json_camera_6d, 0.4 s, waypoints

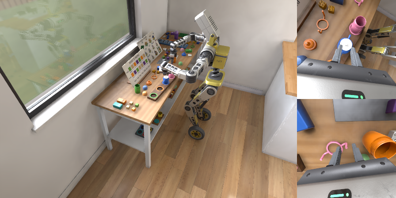R 283 -439 2226, 2 75 66, 25 -64 72, 34. L 173 -248 1864, 14 24 96, 98 11 -17, 26. Base. Camera 1196, -2 -75 -66
{"right": {"position": [0.283, -0.439, 2.226], "rotation": [-0.968, -0.152, 0.202, 0.252, -0.644, 0.722], "gripper": 0.034}, "left": {"position": [0.173, -0.248, 1.864], "rotation": [0.152, -0.963, 0.221, 0.978, 0.114, -0.174], "gripper": 0.026}, "base": [0.000, 0.000, 0.000]}

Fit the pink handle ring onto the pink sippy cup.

{"right": {"position": [0.283, -0.427, 2.236], "rotation": [-0.967, -0.154, 0.201, 0.253, -0.644, 0.722], "gripper": 0.034}, "left": {"position": [0.173, -0.248, 1.863], "rotation": [0.153, -0.963, 0.221, 0.978, 0.115, -0.176], "gripper": 0.026}, "base": [0.000, 0.000, 0.000]}
